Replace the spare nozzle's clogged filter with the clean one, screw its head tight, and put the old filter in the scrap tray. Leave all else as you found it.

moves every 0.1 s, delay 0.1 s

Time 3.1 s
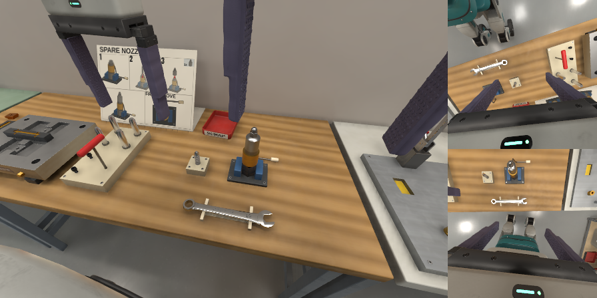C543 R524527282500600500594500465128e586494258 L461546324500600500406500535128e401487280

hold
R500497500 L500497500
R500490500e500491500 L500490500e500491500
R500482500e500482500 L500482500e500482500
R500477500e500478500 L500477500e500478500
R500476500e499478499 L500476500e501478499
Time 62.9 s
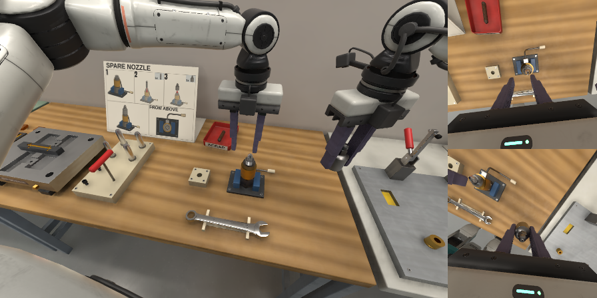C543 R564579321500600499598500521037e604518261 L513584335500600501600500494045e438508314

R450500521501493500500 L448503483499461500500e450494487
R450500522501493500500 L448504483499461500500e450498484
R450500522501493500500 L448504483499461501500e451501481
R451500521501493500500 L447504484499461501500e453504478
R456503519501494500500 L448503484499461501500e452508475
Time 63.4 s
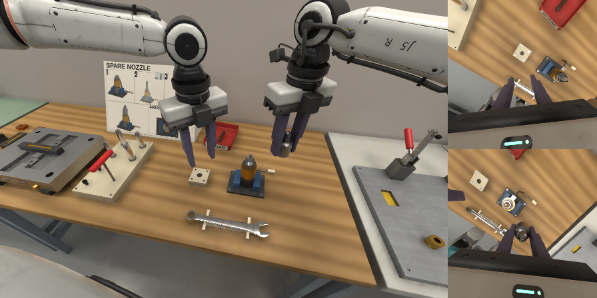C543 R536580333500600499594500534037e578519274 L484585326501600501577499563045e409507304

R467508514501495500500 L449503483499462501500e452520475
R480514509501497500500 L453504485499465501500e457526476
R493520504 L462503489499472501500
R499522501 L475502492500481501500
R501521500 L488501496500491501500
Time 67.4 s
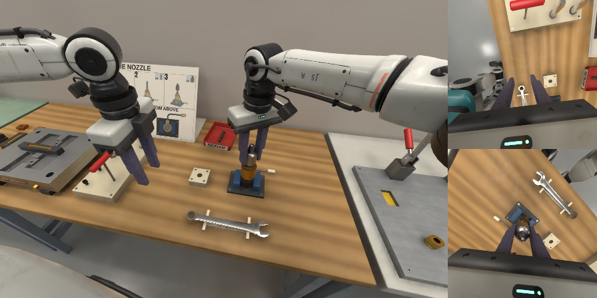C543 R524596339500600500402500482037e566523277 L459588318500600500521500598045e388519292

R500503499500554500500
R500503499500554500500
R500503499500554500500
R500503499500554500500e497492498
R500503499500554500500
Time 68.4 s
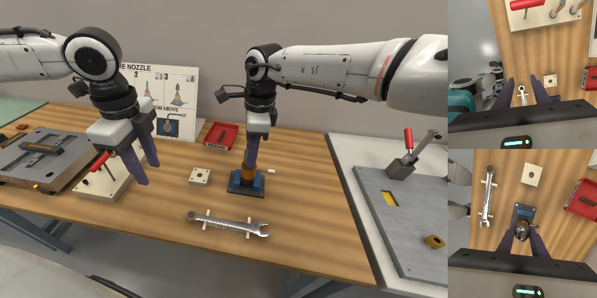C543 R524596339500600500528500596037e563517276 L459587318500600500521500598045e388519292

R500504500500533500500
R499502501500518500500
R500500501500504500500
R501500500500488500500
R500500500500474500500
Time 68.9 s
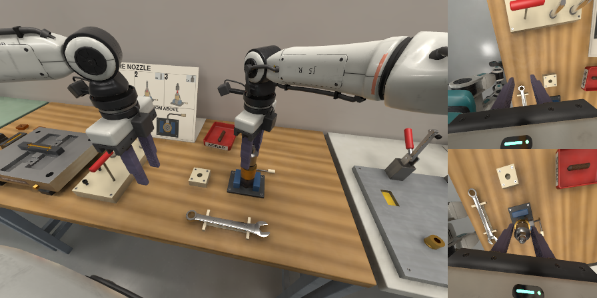C543 R524597339500600500550500587049e562517275 L459587318500600500521500598045e388519292

R500500500500461500500
R500500500500452500500
R500500500500448500500
R500500500500447500500
R500500500501447500500
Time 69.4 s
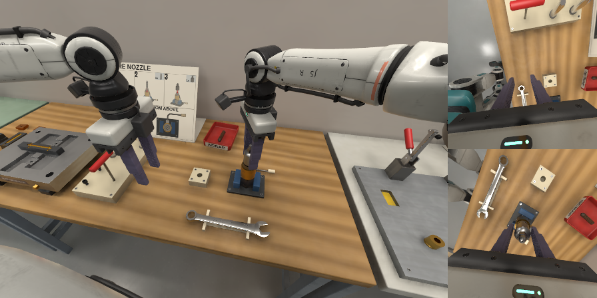C543 R524597338500600499464500593049e564520276 L459587318500600500521500598045e388519291

R500500500501447500500
R500501500500447500500
R500500500500447500500
R500500501500447500500
R500500500500447500500
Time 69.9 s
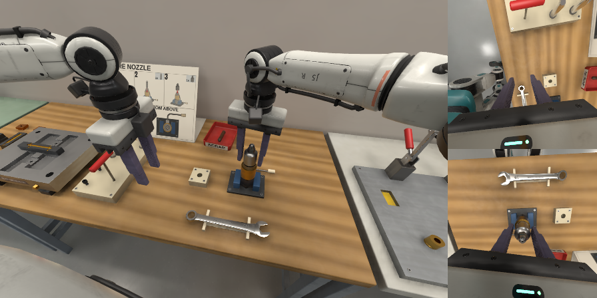C543 R524597339500600500402500519049e566522277 L459587318500600500521500598045e388519291

R499500500500447500500
R500500500500447500500
R500501500500447500500
R500501500500447500500e501500499
R500500500500447500500
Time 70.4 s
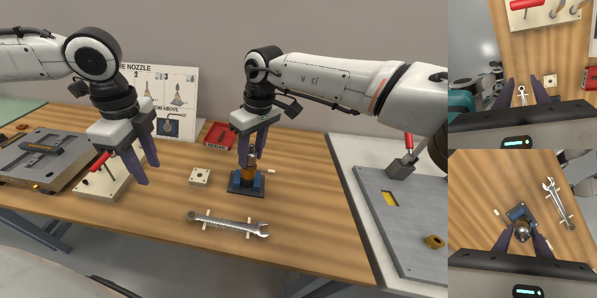C543 R524597339500600500425500433049e566525277 L459587318500600500521500598045e388519291

R500499500500447500500
R500500500500447500500
R500500500500447500500
R500500500500447500500
R500500500500448500500
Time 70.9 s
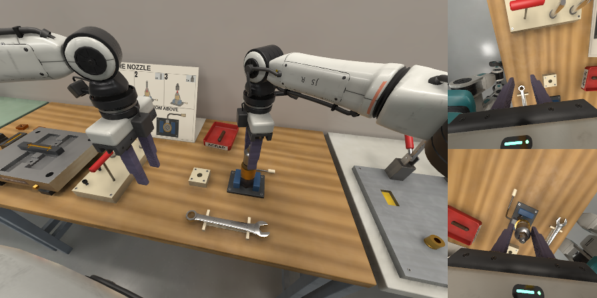C543 R524597339500600500517500402049e567526277 L459587318500600500521500598045e388519291

R500500500500447500500
R500500500500447500500
R500500500500447500500
R500501500500447500500
R500501500500447500500
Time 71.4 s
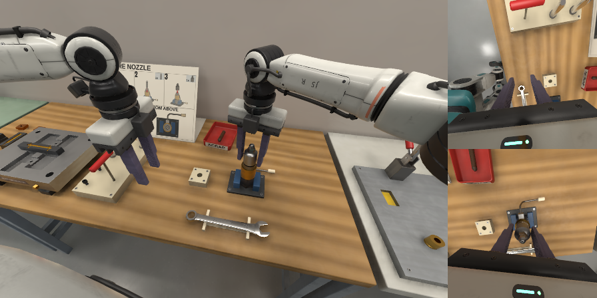C543 R524597339500600500593500463049e568528278 L459587318500600500521500598045e388519291

R500500500500449500460
R500500500500457499460
R500500500500468499460
R500500500500483500500
R500500500500495500462
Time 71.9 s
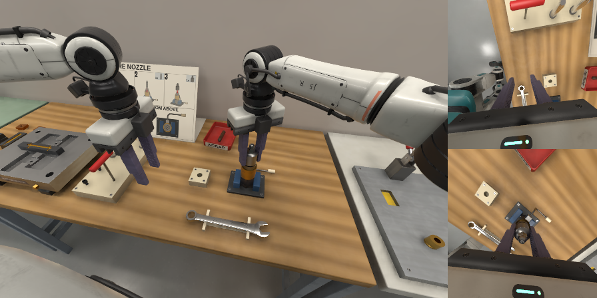C543 R524597339500600500592500539038e567529278 L459587318500600500521500598045e388519291

hold
hold
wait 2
R500500500500512500500
R500500500500526500500
R500500500500539500500
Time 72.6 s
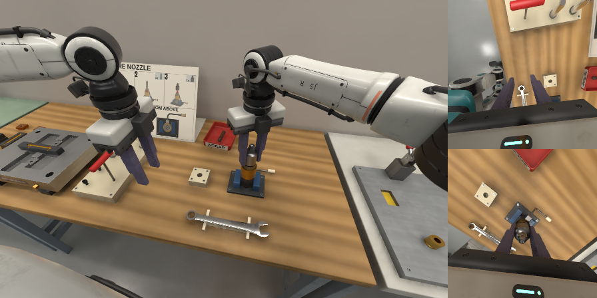C543 R524597339500600500596500528038e567530278 L459587318500600500521500598045e388519291

R500500500500549500500
R500500500500552500500e499493499
R500500500500553500500
R500500500500553500500
R500500500500553500500
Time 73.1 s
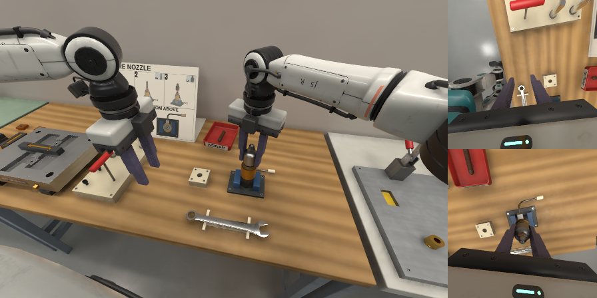C543 R524598339500600500573500432038e567527278 L459587318500600500521500598045e388519291

R500500500500553500500
R500500500500553500500
R500500500500553500500
R500500500500553500500
R500500500500553500500
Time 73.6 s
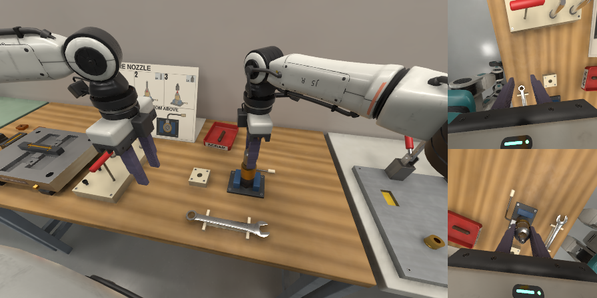C543 R524598338500600500491500400038e567526277 L459587318500600500521500598045e388519291

R500500500500553500500
R500500501500553500500
R500500501500554500500
R500500501500554500500
R500500501500553500500
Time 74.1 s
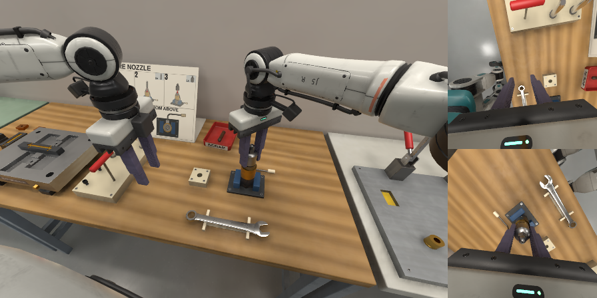C543 R524598338500600500406500465038e567524277 L459587318500600500521500598045e388519292

R500500501500553500500e496493499
R500500501500553500500
R500500501500553500500
R500499501500553500500
R500499501500553500500
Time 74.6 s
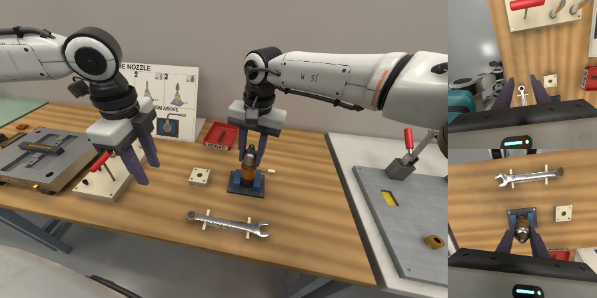C543 R523598338500600500421500561038e565521276 L459587318500600500521500598045e388519292

R500499501500553500500
R501499501500553500500
R501499501500553500500
R501499500500554500500
R501499500500552500514
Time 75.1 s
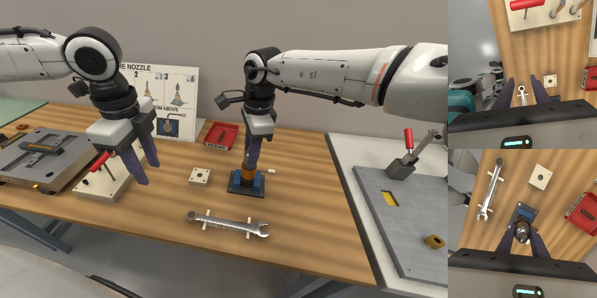C543 R524598338500600500510500599038e564518276 L459587318500600500521500598045e388519291

R500499500500543500511
R500499500500532500500
R501499500500517500500
R501499500500503500500
R500500500500488500500
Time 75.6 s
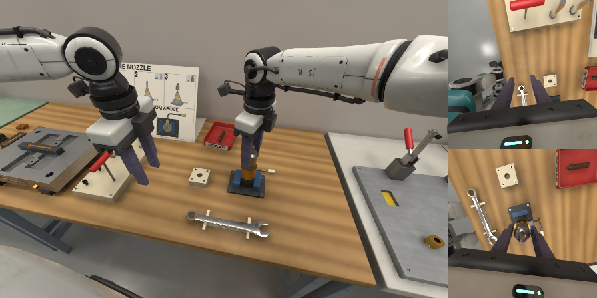C543 R524598339500600500556500583049e562517276 L459587318500600500521500598045e388519291

R499501500500475500500
R500501500500462500500e501502501
R500500500500452500500
R500500500500447500500
R500500499500447500500
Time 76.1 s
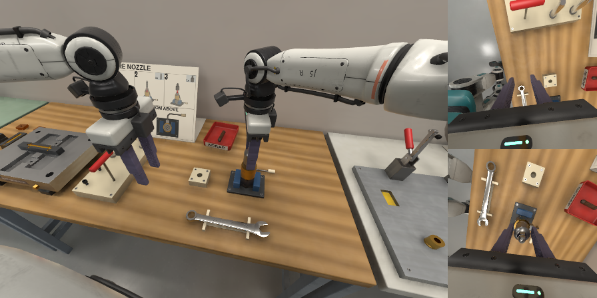C543 R524598339500600500494500600049e563518276 L459587318500600500521500598045e388519291

R500500500500447500500
R500500500500447500500
R500500500500447500500
R500500500500447500500
R500500500500447500500
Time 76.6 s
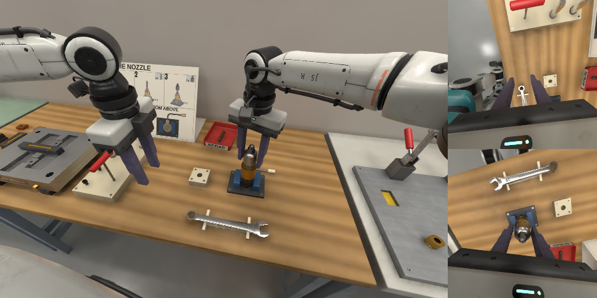C543 R524598339500600500408500538049e566522277 L459587318500600500521500598045e388519291

R500501500500447500500
R500500500500447500500
R500500500500447500500
R500500500500447500500
R500500500500447500500
